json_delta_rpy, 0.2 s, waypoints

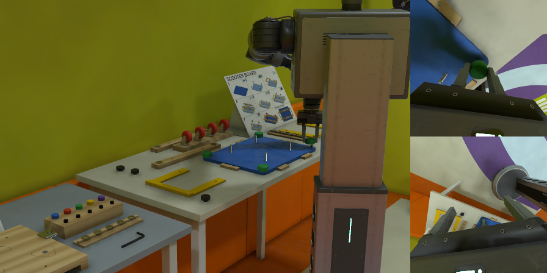R 461 -259 342, 0 0 -100, -100 -5 0, 110. L 476 59 51, 0 -1 -100, -9 -100 1, 39. Base. Camera -1859 338 727, 96 7 -28, 7 -100 0

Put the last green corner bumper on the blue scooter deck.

{"right": {"position": {"x": 0.2, "y": 0.2, "z": 0.1}, "rotation": {"roll": -0.1, "pitch": 0.0, "yaw": 0.3}}, "left": {"position": {"x": 6.2, "y": -7.8, "z": -3.7}, "grip": 0.27}, "base": {"forward": 0.0, "left": 0.0, "turn_left": 0.1}}
